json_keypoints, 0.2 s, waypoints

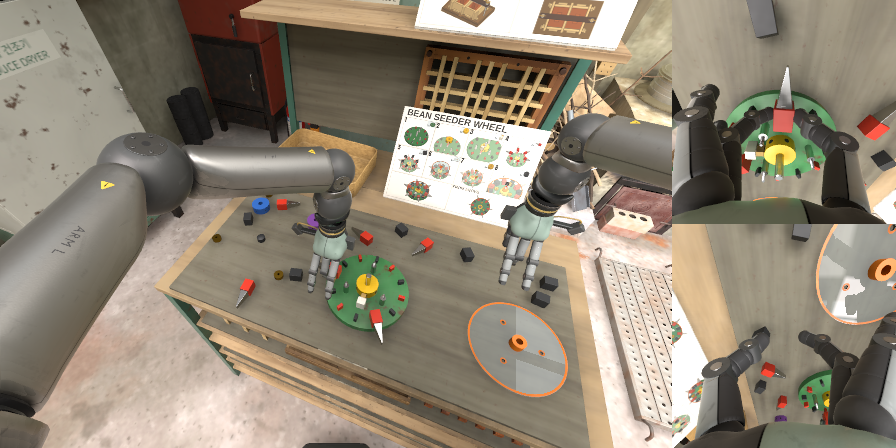R 569 -417 143, 0 0 -100, -96 29 0, 33, tips 0 -26 145, 23 102 129, 0 25 146, -23 101 131. L 566 10 81, 0 2 -100, 93 -37 0, 19, tips 0 19 145, 23 -78 145, 0 -17 146, -23 -78 145. Base. Head 0 48. Camera 135 -2 724, 67 0 -75, 0 -100 0
{"right": {"points": [569.5, -417.3, 263.1, 594.8, -424.4, 143.0, 543.7, -409.2, 143.2], "thumb": [0.0, -26.5, 144.6], "index": [23.0, 102.5, 129.3], "middle": [0.0, 24.6, 146.4], "ring": [-23.0, 100.6, 131.0]}, "left": {"points": [565.6, 7.7, 201.2, 583.8, 2.7, 81.2, 548.0, 17.0, 81.3], "thumb": [0.0, 18.8, 144.6], "index": [23.0, -78.0, 145.3], "middle": [0.0, -17.5, 146.4], "ring": [-23.0, -77.9, 145.3]}, "base": [0.0, 0.0, 0.000], "head": [0.001, 0.837]}

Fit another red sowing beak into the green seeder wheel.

{"right": {"points": [569.6, -417.3, 263.0, 594.9, -424.4, 142.9, 543.7, -409.2, 143.1], "thumb": [0.0, -26.6, 144.5], "index": [23.0, 102.5, 129.5], "middle": [0.0, 24.5, 146.3], "ring": [-23.0, 103.8, 127.8]}, "left": {"points": [565.8, 8.7, 189.7, 577.2, 5.3, 69.7, 555.1, 14.2, 69.8], "thumb": [0.0, 6.4, 139.6], "index": [23.0, -78.7, 144.5], "middle": [0.0, 1.1, 139.4], "ring": [-23.0, -77.6, 145.4]}, "base": [0.0, 0.1, 0.001]}
